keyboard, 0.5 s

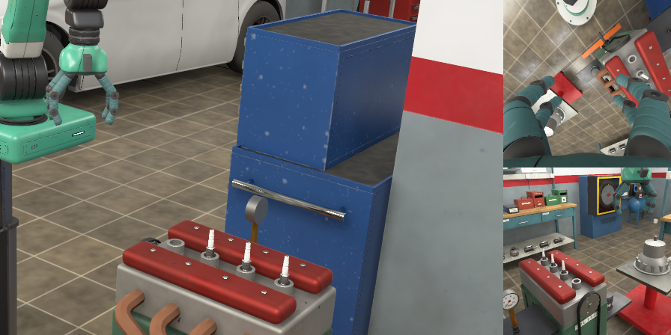R -298 507 1635, 0 100 -2, 94 0 34, 91, tips 18 -56 147, 18 51 147, -18 51 147, -18 -51 147. Camera 1754, 3 34 94, 100 -9 0

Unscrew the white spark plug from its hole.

> d79 f47 w1 k2 e53 x38 thumb 0 15 0 index 0 -18 0 middle 0 -18 0 ring 0 18 0
